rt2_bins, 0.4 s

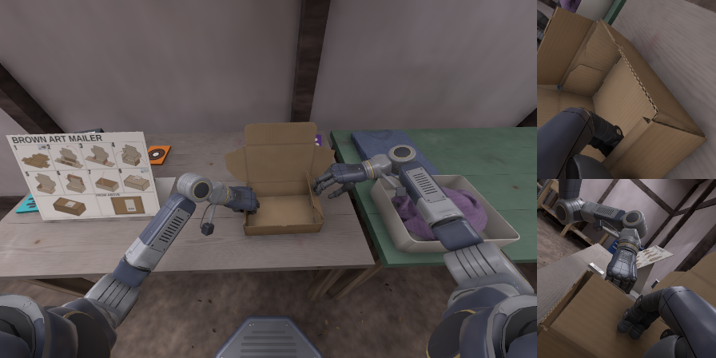R 499 -185 118, -3 50 -87, -5 87 50, 45, tips 15 17 125, 24 76 125, 6 78 125, -10 40 66, -21 39 60. L 482 76 43, 32 2 -95, -7 100 0, 6, tips 15 -35 124, 23 -56 124, 7 -56 124, -10 -43 54, -22 -42 51. Base. Head 0 48. Camera 112 -1 622, 67 0 -74, 0 -100 0

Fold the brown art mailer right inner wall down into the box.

0 126 146 115 141 129 128 137 128 128 128 128 128 128 129 126 129 128 128 128 128 128 128 128 128 128 128 128 128 255 128 128 128 128 128 128 128 128 128 128 128 128 128 128 128 128 128 128 128 128
